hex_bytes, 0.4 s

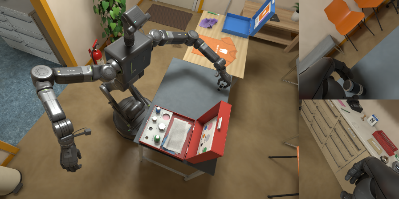R -329 886 167, 1 100 0, 12 0 -99, 24, tips 15 27 124, 21 67 125, 4 66 125, -12 67 122, -28 69 109. L 660 1121 843, 0 100 0, -87 0 50, 36, tips 15 -20 124, 24 -71 125, 7 -71 125, -10 -40 66, -21 -39 60. Base. Camera 1949, 3 85 52, 100 -3 0

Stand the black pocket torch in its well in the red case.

800800800800800800BF98008008008008008008008008008008008008008008007FD7F9833800800800C648027B8801800852800800852801800800800800800800800800800
